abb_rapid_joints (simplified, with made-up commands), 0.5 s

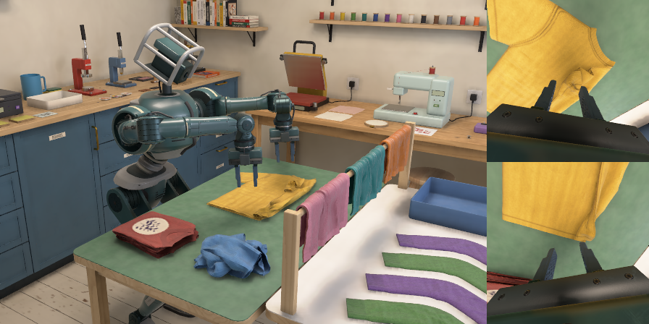R joints 109 34 -102 91 -78 86 -64, 508 -154 901, 8 0 -100, 87 49 7, 45. L joints 95 37 -84 97 91 -96 3, 489 153 898, 9 -1 -100, 83 55 7, 45. Torso joints 254. Base. Camera 1361 -1491 1534, -51 79 -33, 84 55 0
T_ROB_R: MoveAbsJ [109.0,34.4,-102.5,91.4,-78.4,85.6,-64.0], v10, fine, tool0;
T_ROB_R: g_MoveTo 44.8;
T_ROB_L: MoveAbsJ [95.4,37.5,-83.5,97.3,91.2,-96.2,3.4], v10, fine, tool0;
T_ROB_L: g_MoveTo 44.7;
Set_torso [253.9];
Set_base [0.0,0.0,0.0];

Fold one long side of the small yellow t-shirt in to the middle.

T_ROB_R: MoveAbsJ [105.3,27.9,-103.5,78.4,-77.4,85.4,-55.4], v150, fine, tool0;
T_ROB_L: MoveAbsJ [93.0,31.5,-84.3,84.9,89.9,-95.5,-20.5], v100, fine, tool0;
